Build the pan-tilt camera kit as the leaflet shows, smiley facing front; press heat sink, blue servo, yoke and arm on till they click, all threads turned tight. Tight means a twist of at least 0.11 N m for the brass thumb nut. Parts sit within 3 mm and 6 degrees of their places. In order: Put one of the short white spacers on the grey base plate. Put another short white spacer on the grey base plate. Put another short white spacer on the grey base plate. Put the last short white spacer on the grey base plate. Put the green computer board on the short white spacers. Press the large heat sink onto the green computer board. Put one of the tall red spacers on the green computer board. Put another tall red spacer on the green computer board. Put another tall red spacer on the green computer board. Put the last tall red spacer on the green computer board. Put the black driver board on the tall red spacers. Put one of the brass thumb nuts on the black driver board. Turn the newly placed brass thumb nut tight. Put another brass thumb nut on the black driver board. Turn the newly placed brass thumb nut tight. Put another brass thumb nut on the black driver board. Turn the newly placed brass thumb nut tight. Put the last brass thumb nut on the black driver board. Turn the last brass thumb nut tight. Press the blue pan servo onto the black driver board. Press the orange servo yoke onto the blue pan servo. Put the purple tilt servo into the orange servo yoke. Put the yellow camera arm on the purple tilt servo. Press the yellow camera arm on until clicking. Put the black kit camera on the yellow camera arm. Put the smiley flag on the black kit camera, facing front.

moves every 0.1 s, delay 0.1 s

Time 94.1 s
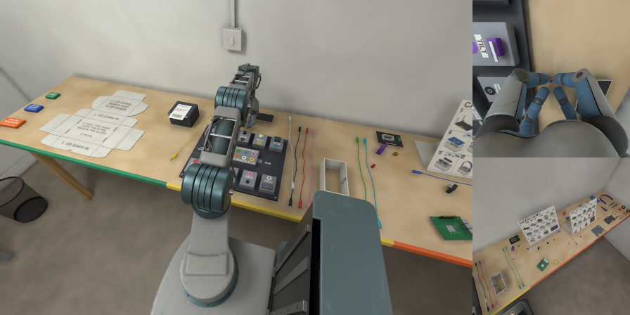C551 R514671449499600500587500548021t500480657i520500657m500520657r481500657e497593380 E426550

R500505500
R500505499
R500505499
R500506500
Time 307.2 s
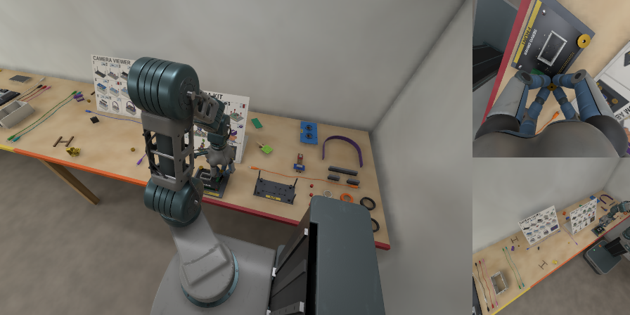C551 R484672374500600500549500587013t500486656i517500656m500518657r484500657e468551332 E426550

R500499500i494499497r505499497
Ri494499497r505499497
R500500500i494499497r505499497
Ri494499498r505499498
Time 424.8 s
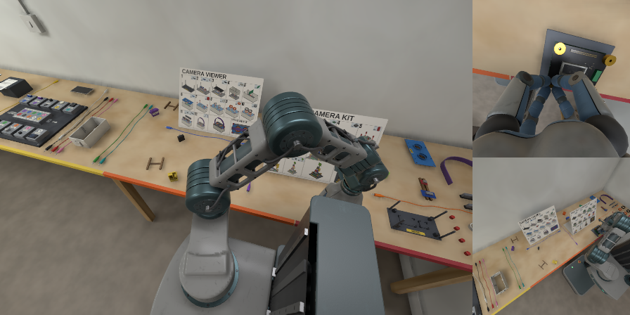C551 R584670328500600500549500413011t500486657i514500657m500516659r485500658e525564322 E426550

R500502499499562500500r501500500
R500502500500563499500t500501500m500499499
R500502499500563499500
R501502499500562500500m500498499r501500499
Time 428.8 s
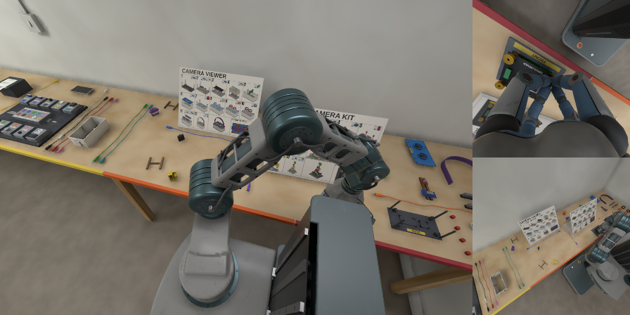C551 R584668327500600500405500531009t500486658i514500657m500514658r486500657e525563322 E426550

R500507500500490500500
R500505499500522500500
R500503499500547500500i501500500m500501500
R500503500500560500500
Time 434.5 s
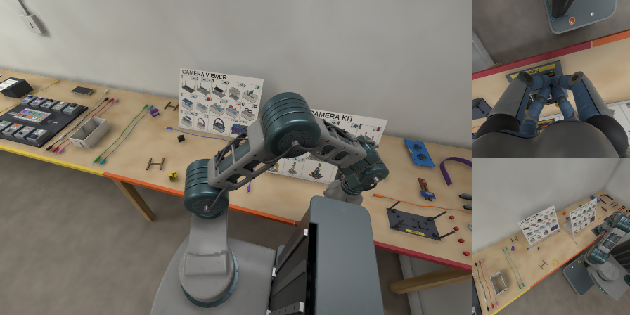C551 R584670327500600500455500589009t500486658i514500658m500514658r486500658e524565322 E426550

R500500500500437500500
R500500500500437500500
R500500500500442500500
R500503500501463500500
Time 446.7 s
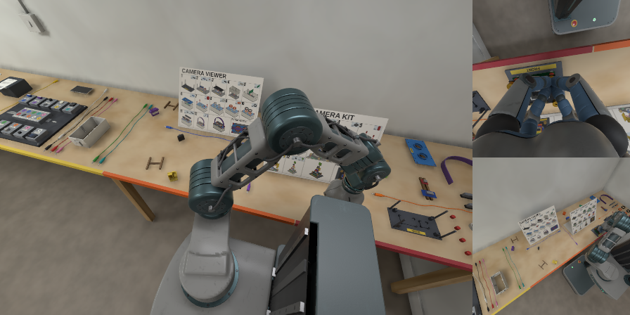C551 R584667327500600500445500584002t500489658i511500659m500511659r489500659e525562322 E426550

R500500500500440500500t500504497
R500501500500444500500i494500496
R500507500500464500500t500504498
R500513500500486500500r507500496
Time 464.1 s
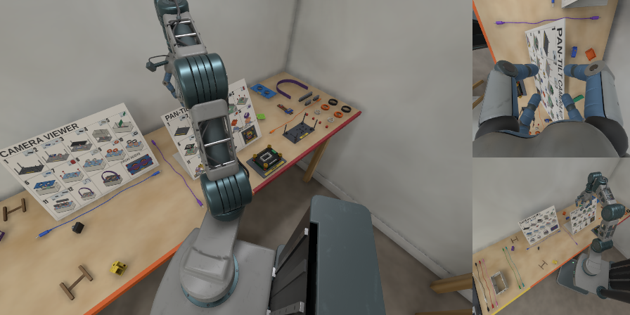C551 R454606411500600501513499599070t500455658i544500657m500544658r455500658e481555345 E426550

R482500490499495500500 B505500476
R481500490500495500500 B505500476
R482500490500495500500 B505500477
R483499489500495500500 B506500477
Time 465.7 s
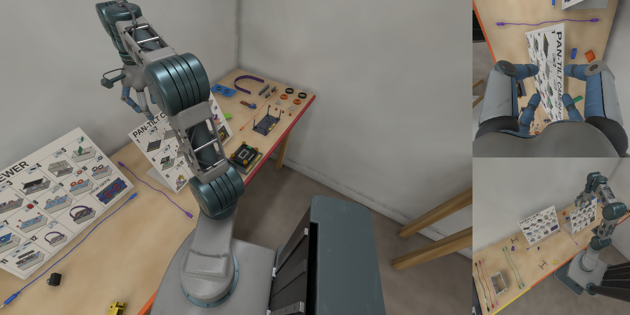C551 R426606392500600500485500599070t500455658i544500657m500544658r455500658e472552337 E426550

R488500489500496500500 B504500482
R488500488500496500500 B504500482
R489499488500496500500 B504500483
R489500489500496500500 B504500483
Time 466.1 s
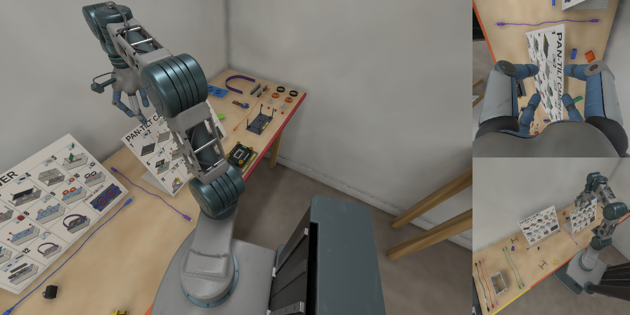C551 R421606387500600500479500598070t500455658i544500657m500544658r455500658e470552336 E426550

R489500489500496500500 B504500484
R490500489500497500500 B504500484
R490500489499497500500 B504500485
R491500490500497500500 B503500485
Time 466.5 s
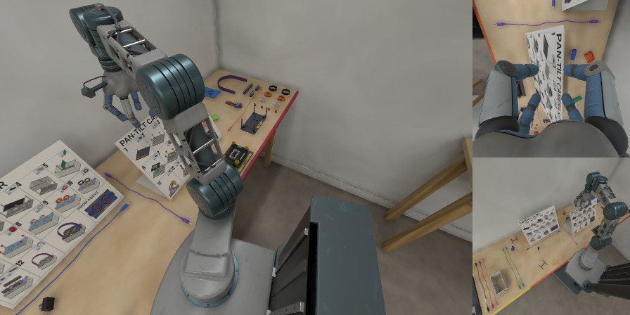C551 R417606383500600500475500597070t500455658i544500657m500544658r455500658e469552334 E426550

R491500490500496500500 B503500486
R492499490500497500500 B503500487
R491500490500497500500 B503500487
R492500491500497500500 B503500487
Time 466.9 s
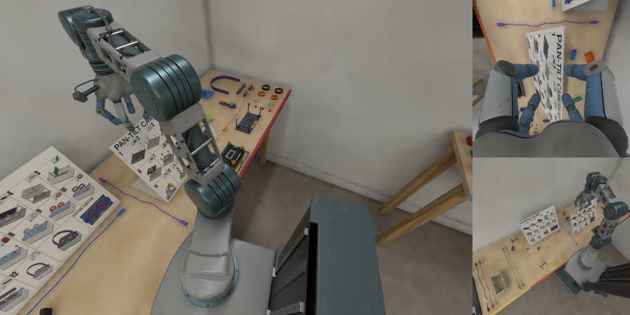C551 R413606379500600500470500595070t500455658i544500657m500544658r455500658e468551333 E426550

R494500491500497500500 B503500488
R493500491500497500500 B503500489
R493500491 B502500490
R494500492500498500500 B502500490
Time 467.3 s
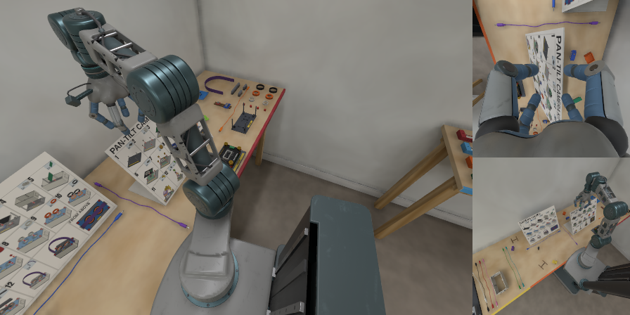C551 R410606375500600500466500594070t500455658i544500657m500544658r455500658e467551331 E426550

R495499493500498500500 B502500490
R494500493500497500500 B502500491
R494500493 B502500492
R495500493500498500500 B502500493
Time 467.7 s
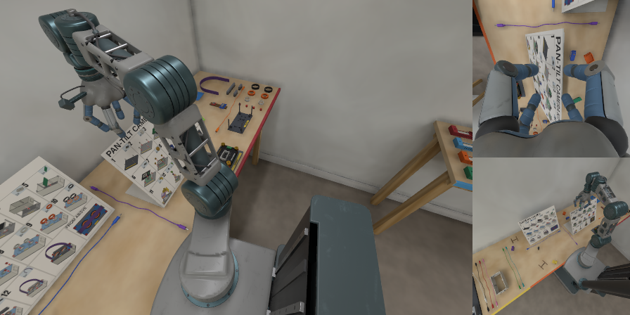C551 R408606372500600500463500593070t500455658i544500657m500544658r455500658e466551330 E426550

R496500494 B502500493
R496500495500498500500 B502500493
R497500495 B501500494
R497500496500499500500 B501500495
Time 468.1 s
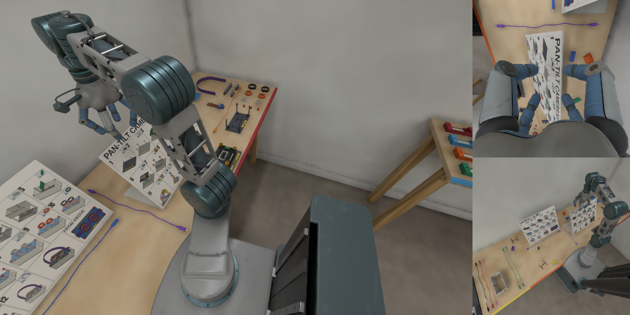C551 R406606370500600500461500592070t500455658i544500657m500544658r455500658e465551330 E426550

R497500496500499500500 B501500496
R496500496500498500500 B501500496
R497500496 B501500497
R499499497 B501500497
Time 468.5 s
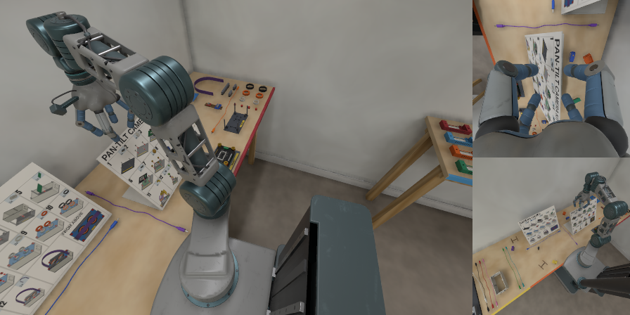C551 R405606368500600500459500591070t500455658i544500657m500544658r455500658e465551329 E426550

R498500498
R498500498500499500500
R498500498
R499499498
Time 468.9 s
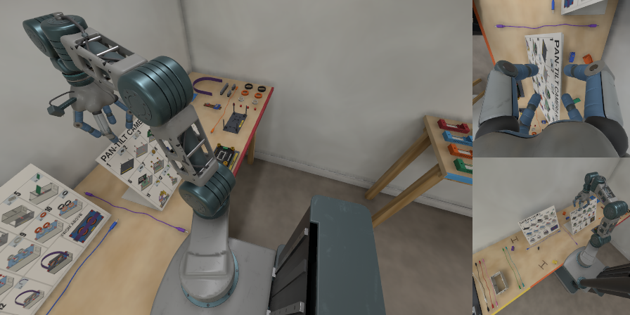C551 R404606367500600500458500591070t500455658i544500657m500544658r455500658e465551329 E426550

R499500499
hold
hold
hold
R489501506500501500500
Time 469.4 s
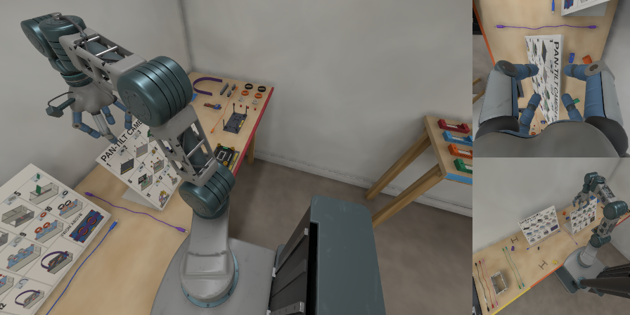C551 R403606366500600500458500591070t500455658i544500657m500544658r455500658e464551329 E426550

R476501512500503500500
R463503518500505500500
R457505521500506500500
R455510523500506500500
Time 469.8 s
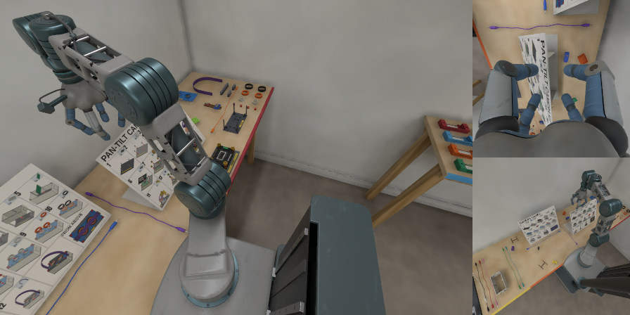C551 R392606372500600500462500593070t500455658i544500657m500544658r455500658e449555335 E426550

R456517522500506500500
R464529518501505500500
R475540514501504500500
R487548508e495513509
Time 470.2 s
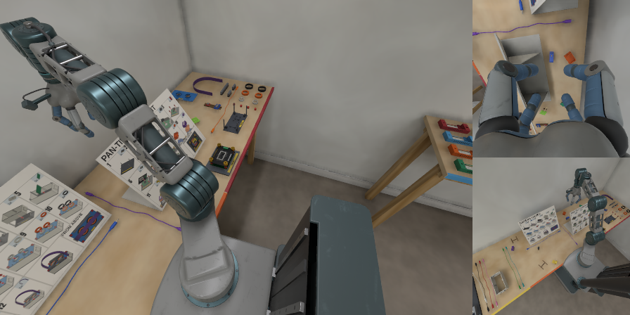C551 R376616380501600499470501595070t500455658i544500657m500544658r455500658e434563341 E426550

R496552503e504509506
R502553500e507506504
R503553499e506506503
R504554498
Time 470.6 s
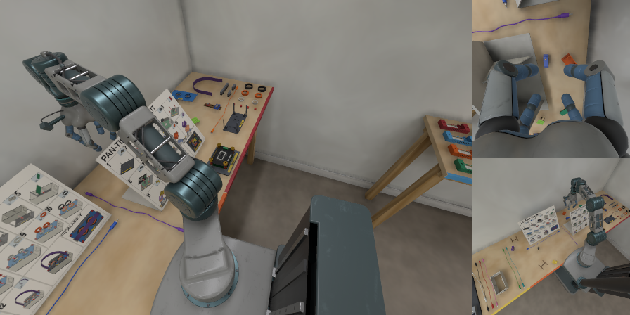C551 R374637382501600500471500596070t500455658i544500657m500544658r455500658e434567343 E426550

R505553498
R505548498
R504542498
R504534499
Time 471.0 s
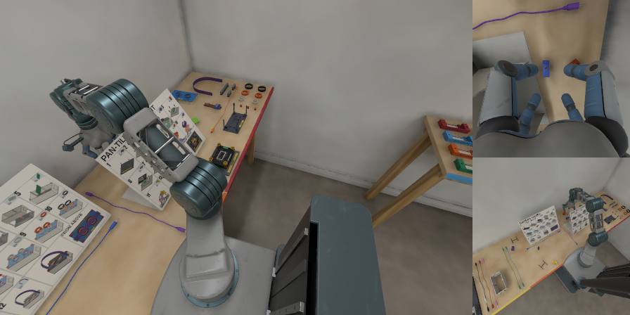C551 R376659381501600500471500596070t500455658i544500657m500544658r455500658e433571345 E426550

R503526499
R502514499
hold
R501500500
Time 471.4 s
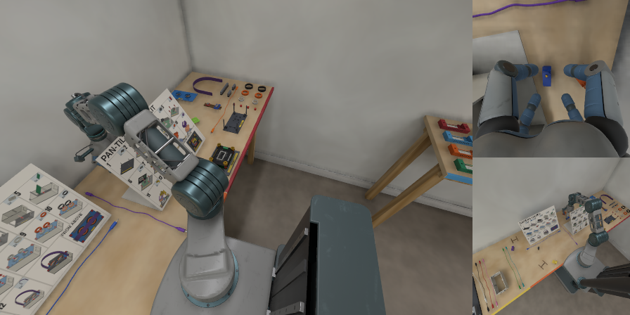C551 R377668380500600500471500596070t500455658i544500657m500544658r455500658e432573346 E426550

hold
hold
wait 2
R503507500t500512500i488500500m500488500r512500500
R507515499t500509498i487500497m500487497r514500496
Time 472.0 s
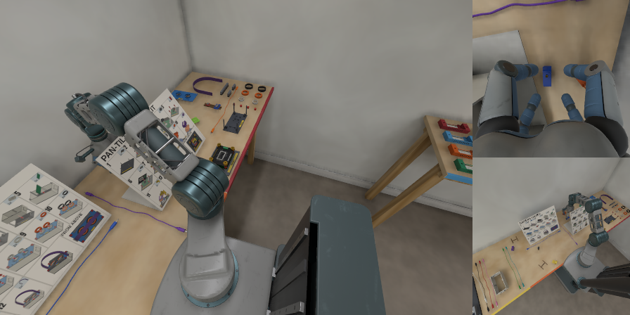C551 R377668381500600500471500596070t500455658i544500657m500544658r456500658e433573346 E426550

R507520499500501501500t500504500i496500500m500496500r505500500
R504519499t500504500i496500500m500496500r504500500e503508503
R501516499t500513496i483500494m500482494r518500494
R501512500t500504500i497500500m500497500r503500500
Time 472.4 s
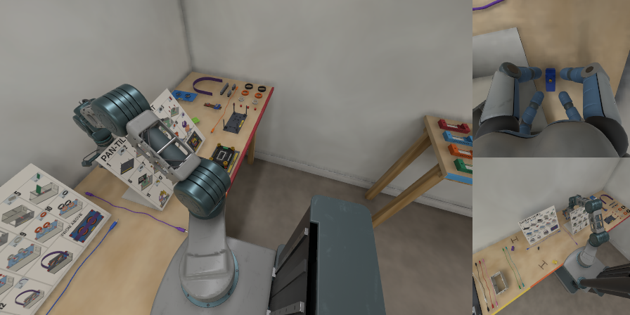C551 R379676380500600500472500596051t500465657i535500657m500535657r466500657e433576347 E426550

R500506500t500509497i487500495m500487495r514500495
Rt500496502i507500503m500507503r493500503
Rm500507503r493500503
Rt500494502i508500503m500509503r491500503
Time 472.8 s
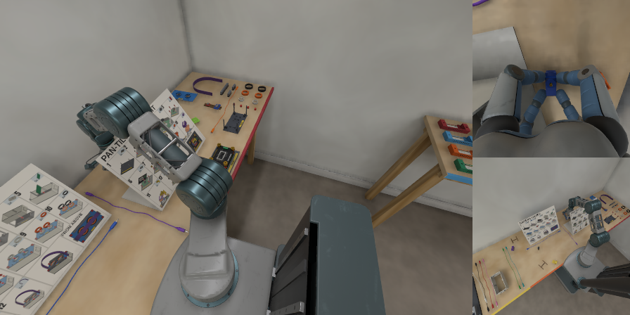C551 R379678380499600500471500596037t500471656i527500655m500527656r473500656e433576348 E426550

Rt500498501i504500502m500504502r495500502
Rt500511500i490500501m500489500r512500500
R501500500500499499500r513500500
Rt500509500i491500500m500490499r510500499
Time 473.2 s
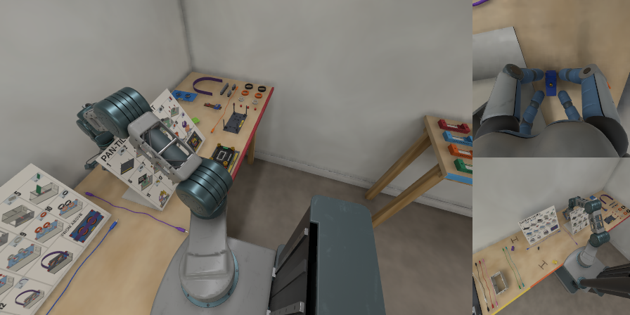C551 R379678380500600500471500596036t500473658i528500658m500529658r472500658e433577348 E426550

Rt500504498i491500496m500491496r508500496
R500501500t500511493i480500489m500480489r519500489
Rt500518489i471500482m500471482r528500482
Rm500473484r527500484
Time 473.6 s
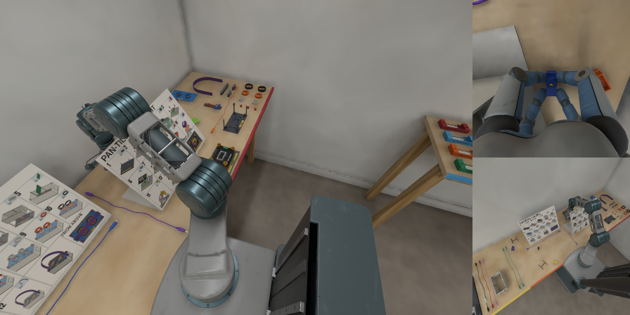C551 R380678380500600500471500596028t500477656i524500657m500524657r477500657e432577347 E426550

Rt500516492i473500485
Ri474500485
R500497500
R500487500
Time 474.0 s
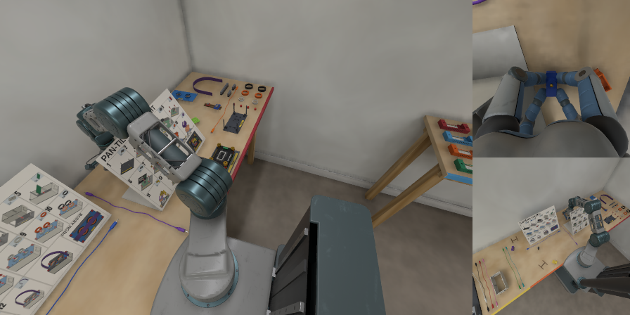C551 R380678380500600500471500596027t500477656i524500657m500523657r477500656e432577347 E426550

R499474500
R497461500
R494453501
R492449502
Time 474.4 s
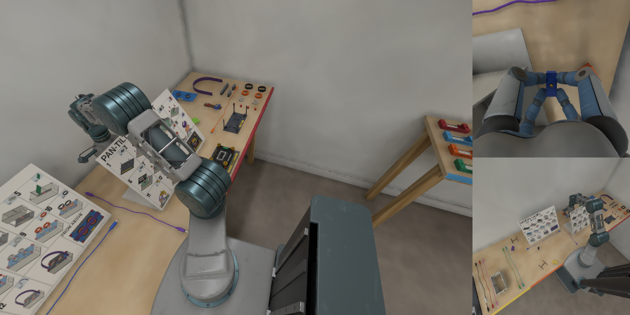C551 R379666380500600500471500596027t500477656i524500657m500523657r477500656e434572346 E426550

R491448503
R491447503
R493447503e499494496
R495447502e498496497
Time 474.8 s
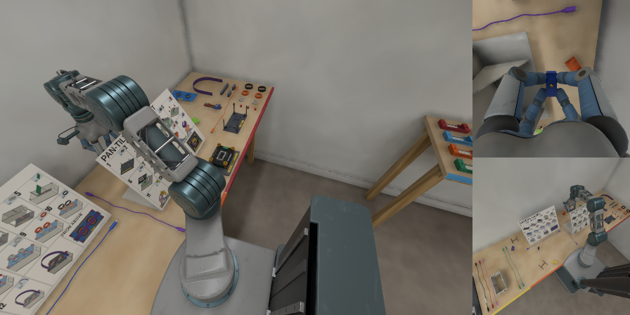C551 R375641382500600500471500596027t500477656i524500657m500523656r477500656e435566343 E426550

R497450501e496496497
R498462500e496497498
R499477500e495497498
R500485501e496496496
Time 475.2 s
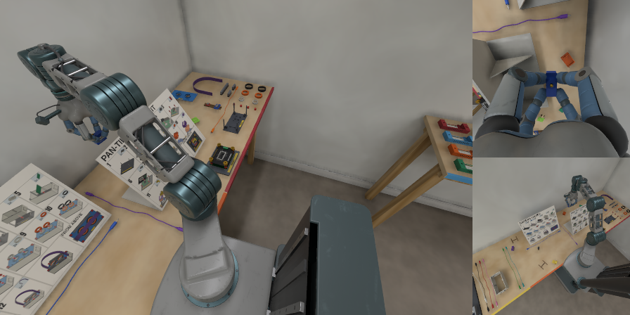C551 R374625382500600500471500596027t500477656i524500657m500523656r477500656e434565342 E426550

R499486501e493494494
R499486500e491492491
R499486501e486490486
R500486500e482488478
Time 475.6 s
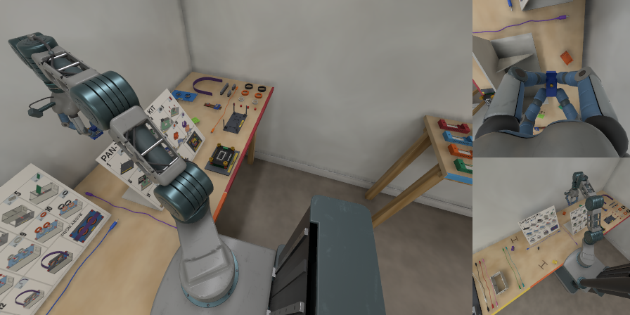C551 R374619382500600500471500596027t500477656i524500657m500523656r477500656e432563340 E426550

R504485498500501500500e485488476
R509484497500502500500e495490482
R512483499500502500500e503493491
R513482501500503500500e506496497
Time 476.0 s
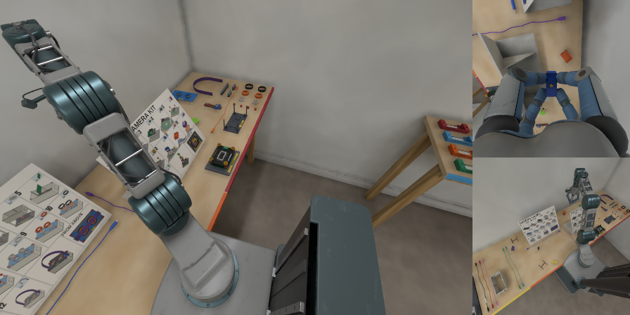C550 R377611382500600500473500596027t500477656i523500657m500523656r477500656e427558332 E426550

R516482502501507499500
R528483502500517499500i473499485r525499486
R540487503500525500500
R545493503500529500500
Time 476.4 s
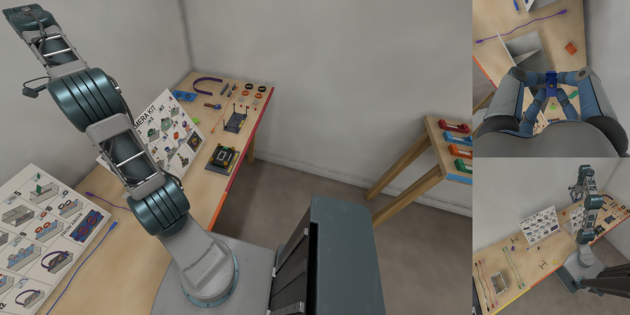C551 R385605383500600500489500599027t500477656i523500657m500523656r477500656e431556331 E426550

R545498502500529500500
R545501503500529500500
R546501503500530500500i473499485r525499486
R546500503500530500500i473499485r525499486
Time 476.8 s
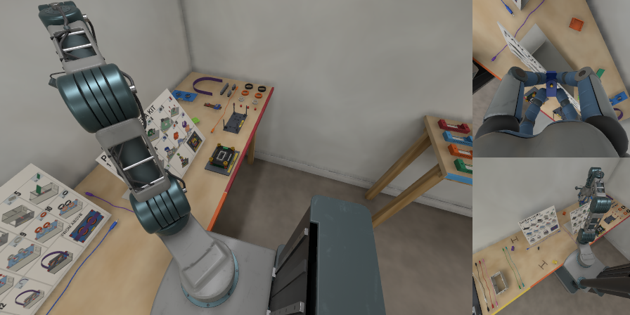C551 R407605384500600500536500593027t500477656i523500657m500523656r477500656e444550323 E426550

R546501503500529500500i473499485r525499486
R546501503500529500500i473499485r525499486e510497487
R546501503499529500500i473499485r525499486e504498487
R545503502499529500500i473499485r525499486e503499489
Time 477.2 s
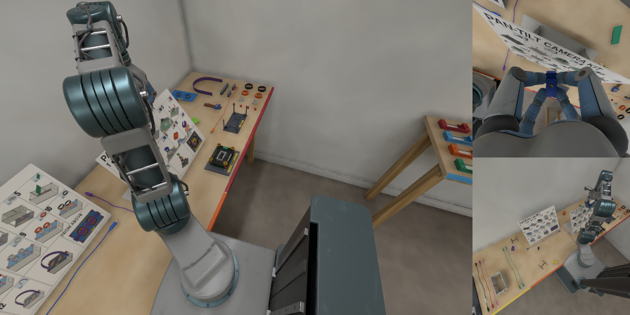C551 R426604385500600501572500569027t500477656i523500657m500523656r477500656e449549317 E426550

R546505502500529500500i473499484r525499486
R546503502500529500500i473499484r525499486
R545503503500529500500i473499484r525499486
R545506504500530500500t500515493i473499484r525499486
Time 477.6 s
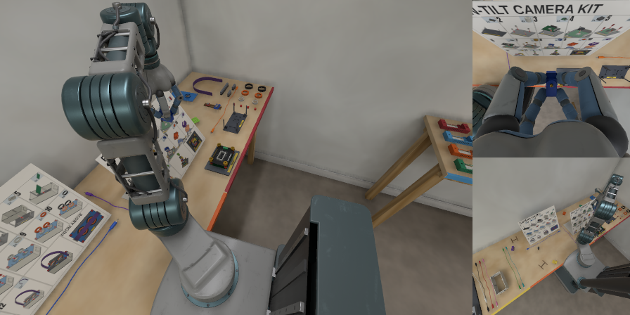C551 R443605386500600500592500538027t500477656i523500657m500523656r477500656e451548315 E426550

R544511504500530500500i473499484m501473485r525498486
R541518505500529501500i473498484m501473485r525498486
R536525505500529501500i473498484m501473485r525498486
R530531506500529500500i473498484m501473485r525498486
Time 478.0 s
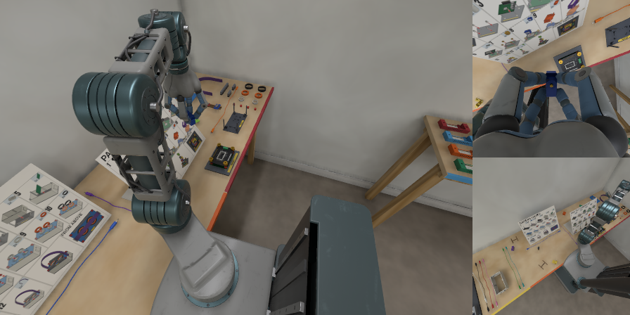C551 R463612388499600500600501490027t500477656i523500657m500523657r477500656e456548316 E426550

R524536507500529499500i473498484m501473485r525498486
R519540508500529499500i473498484r525498486
R517542508500529500500i473498484r525498486
R515542507500529500500i473498484r525498486
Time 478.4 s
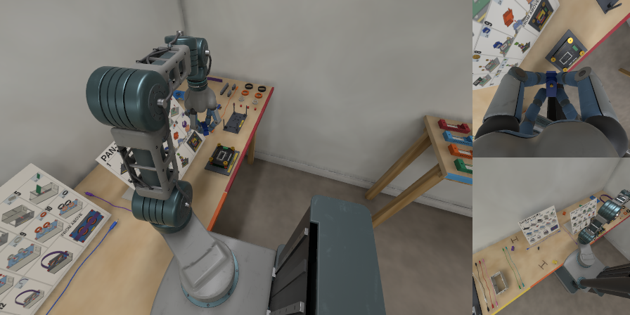C551 R472629391499600500587501450027t500477656i523500657m500523657r477500656e458549322 E426550

R514542507501529500500i473498484r525498486
R514542508501530499500i473498484r525498486
R514542508500528499500i473498484r525498486
R514540507500525500500i473498484r525498486
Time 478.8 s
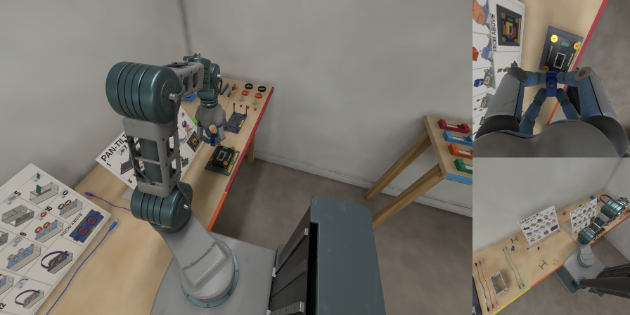C551 R478647394499600500558500419027t500477656i523500657m500523657r477500656e461552331 E426550

R513536506501520500500i473498484r525498486
R511529505501511500500i473498484r525498486
R507520504i473498484r525498486
R503510502i473498484r525498486
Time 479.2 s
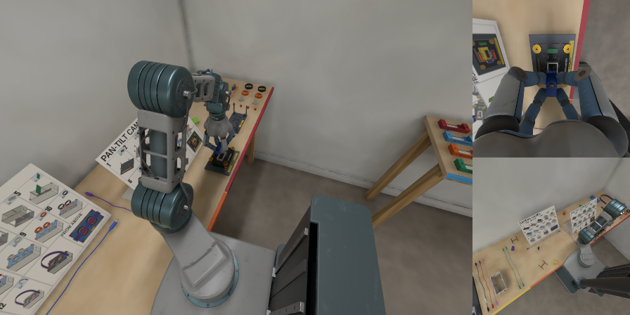C551 R483659397499600500542501409027t500477656i523500657m500523657r477500656e465555339 E426550

Ri473498484m501473484r525498486
Ri473498484m501473484r525498486
Ri473498484m501473484r525498486
Ri473498484m501473485r525498486
Ri473498484m501473485r525498486
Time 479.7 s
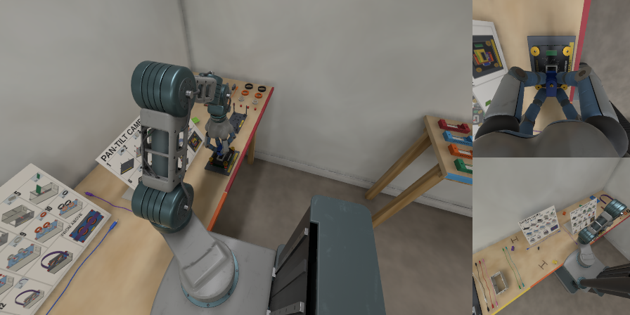C551 R483660397499600501542501409027t500477656i523500657m500523656r477500656e465556339 E426550

Ri473498484m501473484r525498486
Ri473498484m501473484r525498486
Ri473498484m501473485r525498487
Ri473498484m501473485r525497487
R500500500500500499500i473497484m501473485r525497487
R498503500501500495500i473497484m501473485r525497486
R496506500502500489500i473497484m501473485r525497486
R495507500502500485500i473497484m501473485r525497486
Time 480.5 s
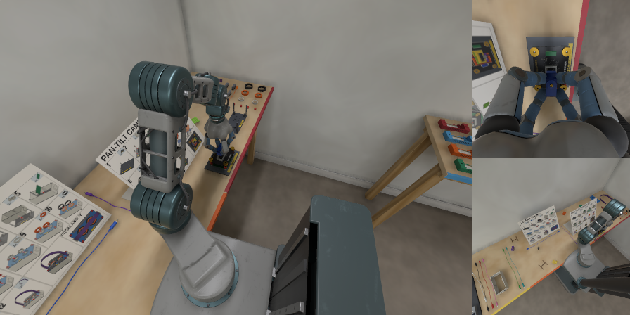C551 R483661397504600501542500409027t500477656i523500656m500523656r477500657e463556339 E426550

R496507500502500484500i473497484m501473485r525497486
R498504500502500489500i473497484m501473485r525497486
R499501500i473497484m501473485r525497486
Ri473497484m501473485r525497486
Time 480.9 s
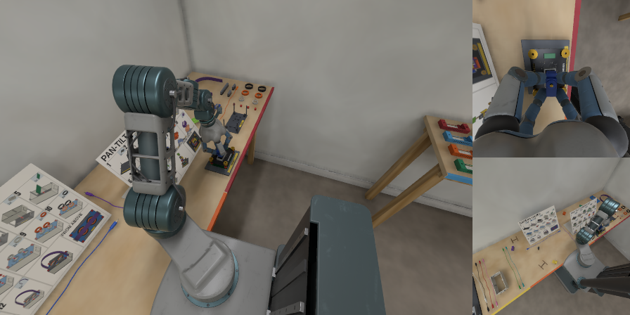C551 R482663397521598504542495409027t500477656i523500656m500523656r477500657e456557339 E426550

Ri473497484m501473485r525497486
Ri473497484m501473485r525497486
R500501500i473497484m501473485r525497486
R500503500i473497484m501473485r525497486
R500504500i473497484m501473485r525497486
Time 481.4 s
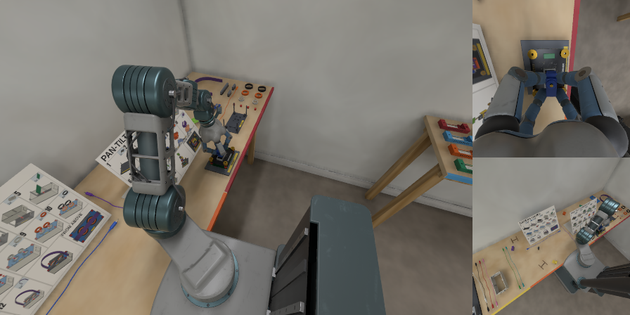C551 R482663397521598504542495409027t500477656i523500656m500523656r477500657e455557339 E426550

R500504500i473497484m501473485r525497486
R499504499i473497484m501473485r525497486
R497502498i473497484m501473485r525497486
R495500498i473497484m501473485r525497486
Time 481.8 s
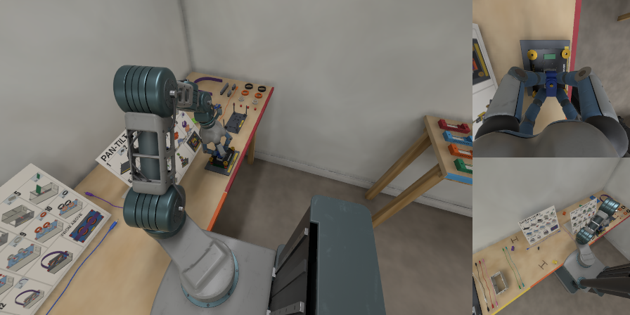C551 R482665397521598504542495409027t500477656i523500656m500523656r477500657e456557340 E426550

R498500499499499505500i473497484m501473485r525497486
R502502500498499512500i473497484m501473485r525497486
R505503501498499515500i473497484m501473485r525497486
R505503501498500514500i473497484m501473485r525497486
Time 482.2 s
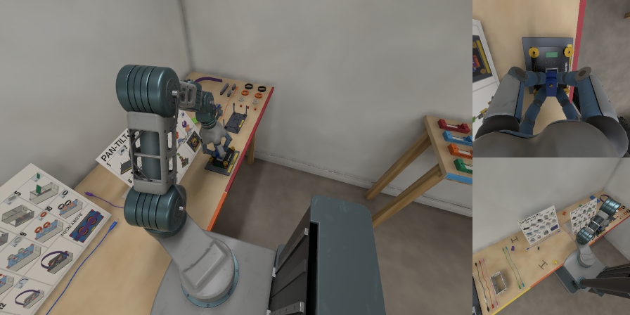C551 R482666397512599503543497410027t500477656i523500656m500523656r477500657e460557340 E426550

R504504501499500510500i473497484m501474485r525497486
R503504501i473497484m501474485r525497486
R502503501i473497484m501474485r525497486
Ri473497484m501474485r525497486
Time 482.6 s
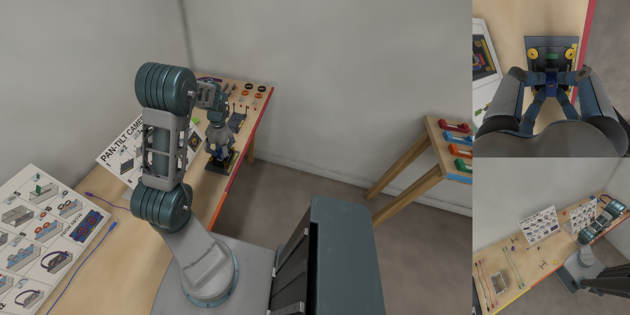C551 R483667397501600501543501410027t500477656i523500656m500523656r477500657e465558342 E426550

Ri473497484m501474485r525497486
Ri473497484m501474485r525497486
Ri473497484m501474485r525497486
Ri473497484m501474485r525496486
Ri473497484m501474485r525496486
